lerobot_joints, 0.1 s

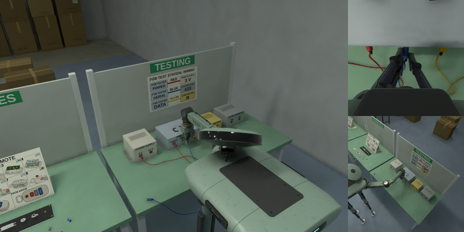R joints 51 101 -90 56 100 -96 5, 837 -248 864, 0 0 -100, 2 -100 0, 12. Torso joints 574. Base. Camera -446 599 1966, 75 -43 -50, -51 -86 -2
{"j1.pos": 50.6, "j2.pos": 101.4, "j3.pos": -89.9, "j4.pos": 55.9, "j5.pos": 99.6, "j6.pos": -96.2, "j7.pos": 4.8, "grip.pos": 10, "t1.pos": 573.6, "forward.pos": 0.0, "left.pos": 0.0, "turn_left.pos": 0.0}

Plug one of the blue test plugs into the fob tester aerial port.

{"j1.pos": 49.3, "j2.pos": 101.3, "j3.pos": -90.0, "j4.pos": 53.7, "j5.pos": 99.2, "j6.pos": -96.4, "j7.pos": 3.9, "grip.pos": 0, "t1.pos": 573.6, "forward.pos": 0.0, "left.pos": 0.0, "turn_left.pos": 0.0}
